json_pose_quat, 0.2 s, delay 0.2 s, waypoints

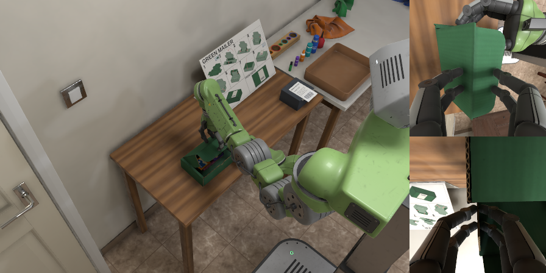R 576 -81 881, 97 -1 -23, 1 100 -1, 0, tips 18 -7 147, 18 9 147, -18 9 147, -18 -7 147. L 562 16 947, -21 1 -98, -98 2 21, 54, tips 19 35 146, 18 -35 147, -18 -35 147, -18 35 146. Base. Camera -48 728 2182, 42 -45 -79, -72 -69 0
{"right": {"position": [0.576, -0.081, 0.881], "rotation": [0.622, 0.000, 0.783, -0.005], "gripper": 0.000, "thumb": [0.018, -0.007, 0.147], "index": [0.018, 0.009, 0.147], "middle": [-0.018, 0.009, 0.147], "ring": [-0.018, -0.007, 0.147]}, "left": {"position": [0.562, 0.016, 0.947], "rotation": [0.071, 0.696, -0.710, -0.078], "gripper": 0.054, "thumb": [0.019, 0.035, 0.146], "index": [0.018, -0.035, 0.147], "middle": [-0.018, -0.035, 0.147], "ring": [-0.018, 0.035, 0.146]}, "base": [0.000, 0.000, 0.000]}

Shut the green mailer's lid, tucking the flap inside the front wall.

{"right": {"position": [0.520, -0.085, 0.894], "rotation": [0.621, 0.001, 0.784, -0.004], "gripper": 0.010, "thumb": [0.018, -0.015, 0.146], "index": [0.018, 0.016, 0.146], "middle": [-0.018, 0.017, 0.146], "ring": [-0.018, -0.015, 0.146]}, "left": {"position": [0.562, 0.016, 0.946], "rotation": [0.072, 0.696, -0.710, -0.079], "gripper": 0.055, "index": [0.018, -0.036, 0.147], "middle": [-0.018, -0.035, 0.146]}, "base": [0.000, -0.001, 0.000]}
